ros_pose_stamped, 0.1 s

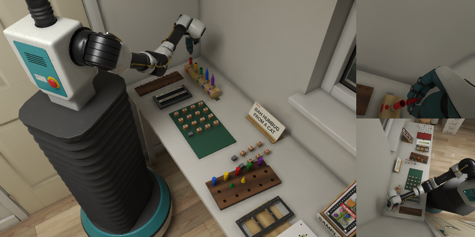R 649 -178 926, 2 2 -100, 80 59 2, 4, tips 14 37 124, 24 57 125, 6 56 125, -10 43 56, -22 41 51. Base. Camera -559 -768 1850, 58 34 -74, 44 -89 -7
pose: {position: {x: 0.6489, y: -0.1775, z: 0.9259}, orientation: {x: 0.450, y: 0.893, z: 0.011, w: 0.005}}
gripper: {position: 0.0042}
thumb: {thumb_x: 0.0145, thumb_y: 0.0373, thumb_z: 0.1242}
index: {index_x: 0.0243, index_y: 0.0567, index_z: 0.1253}
middle: {middle_x: 0.0063, middle_y: 0.0564, middle_z: 0.1253}
ring: {ring_x: -0.0102, ring_y: 0.0429, ring_z: 0.0562}
little: {little_x: -0.0218, little_y: 0.0414, little_z: 0.0507}
base: {forward: 0.0000, left: 0.0000, turn_left: 0.000}

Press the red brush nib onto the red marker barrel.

pose: {position: {x: 0.6539, y: -0.1733, z: 0.9189}, orientation: {x: 0.454, y: 0.891, z: 0.011, w: 0.004}}
gripper: {position: 0.0000}
thumb: {thumb_x: 0.0175, thumb_y: 0.0473, thumb_z: 0.1212}
index: {index_x: 0.0226, index_y: 0.0494, index_z: 0.1226}
middle: {middle_x: 0.0056, middle_y: 0.0524, middle_z: 0.1232}
ring: {ring_x: -0.0104, ring_y: 0.0432, ring_z: 0.0561}
little: {little_x: -0.0211, little_y: 0.0406, little_z: 0.0511}
base: {forward: 0.0001, left: 0.0000, turn_left: 0.000}
